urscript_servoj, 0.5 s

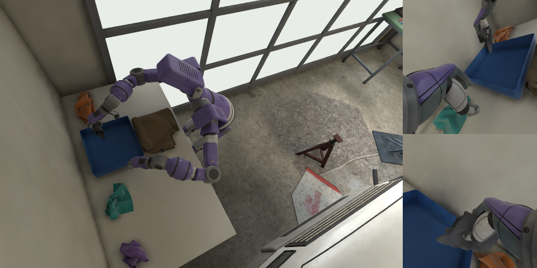R joints 109 23 -67 79 42 -70 45, 703 -52 173, 19 3 -98, 97 14 19, 14, tips 15 30 124, 21 59 126, 4 59 125, -13 55 122. L joints 75 72 -35 115 78 -59 6, 526 265 164, 15 -8 -99, -85 50 -17, 51, tips 15 -14 124, 21 -80 126, 4 -80 126, -12 -81 122. Torso joints 368. Base. Camera 530 757 1469, -29 -38 -87, -92 37 15
servoj([1.8941, 0.3987, -1.1737, 1.3748, 0.7288, -1.2141, 0.7899]) # right
rq_move(219) # right
set_thumb([0.015, 0.030, 0.124]) # right
set_index([0.021, 0.059, 0.126]) # right
set_middle([0.004, 0.059, 0.125]) # right
set_ring([-0.013, 0.055, 0.122]) # right
servoj([1.3083, 1.2581, -0.6029, 2.0062, 1.3651, -1.0230, 0.0989]) # left
rq_move(118) # left
set_thumb([0.015, -0.014, 0.124]) # left
set_index([0.021, -0.080, 0.126]) # left
set_middle([0.004, -0.080, 0.126]) # left
set_ring([-0.012, -0.081, 0.122]) # left
set_torso([0.368])
set_base([0.000, 0.000, 0.0000])

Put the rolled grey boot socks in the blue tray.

servoj([1.8828, 0.2921, -1.2160, 1.1237, 0.6495, -1.0363, 0.7863]) # right
rq_move(255) # right
set_thumb([0.017, 0.048, 0.119]) # right
set_index([0.021, 0.048, 0.122]) # right
set_middle([0.004, 0.054, 0.123]) # right
set_ring([-0.013, 0.053, 0.122]) # right
servoj([1.3103, 1.2583, -0.6017, 2.0064, 1.3671, -1.0245, 0.0989]) # left
set_thumb([0.015, -0.013, 0.124]) # left
set_middle([0.004, -0.079, 0.125]) # left
set_ring([-0.012, -0.080, 0.122]) # left
set_torso([0.367])
set_base([0.000, 0.000, -0.0001])
